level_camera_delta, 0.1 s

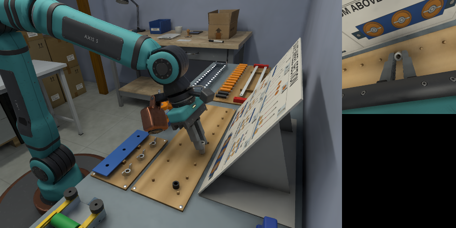R 57 362 472, 32 92 -20, -52 0 -85, 15. Camera 397, -3 49 87, 100 6 0

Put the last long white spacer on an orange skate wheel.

R488462518500500500493
